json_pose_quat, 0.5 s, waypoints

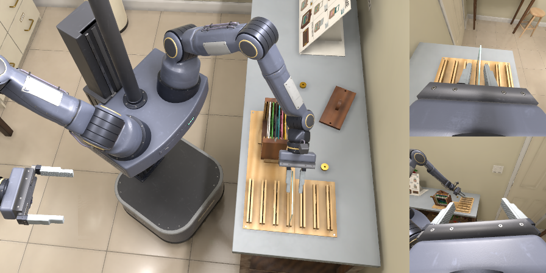R 230 -433 1313, 78 59 -21, 62 -77 16, 110. L 613 43 934, 41 -70 -58, -86 -51 0, 28. Base. Camera 731 -474 2169, -33 36 -87, 80 60 -6
{"right": {"position": [0.230, -0.433, 1.313], "rotation": [0.150, -0.716, -0.304, -0.610], "gripper": 0.110}, "left": {"position": [0.613, 0.043, 0.934], "rotation": [0.227, 0.772, -0.442, 0.395], "gripper": 0.028}, "base": [0.000, 0.000, 0.000]}

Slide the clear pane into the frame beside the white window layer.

{"right": {"rotation": [0.150, -0.715, -0.304, -0.611]}, "left": {"position": [0.613, 0.042, 0.933], "gripper": 0.000}}
